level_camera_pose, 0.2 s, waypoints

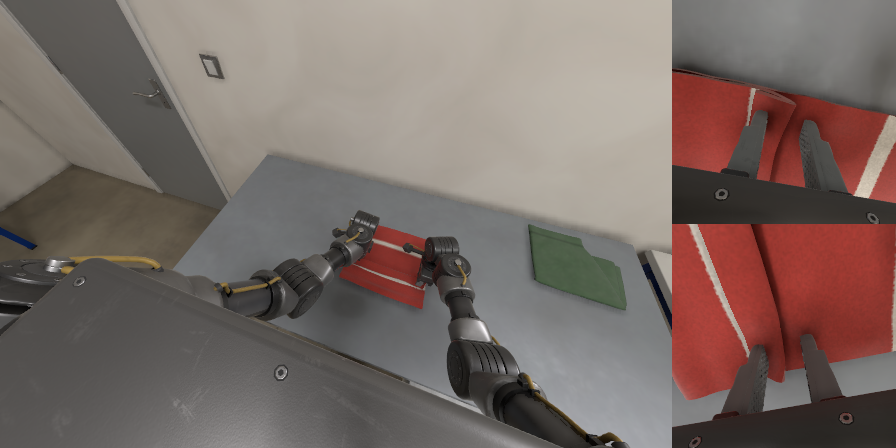R 300 805 340, -1 100 -1, 38 1 93, 30. L 76 804 433, -7 100 2, 38 1 93, 30. Base. Head 20 54. Camera 1626, 0 81 58, 100 0 0
R575701335499600499538501593030 L519701358493600502538501593030 B500500500 E500500

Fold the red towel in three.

R576701339499600500538500593030 L520702362493600503538500593030 E499500
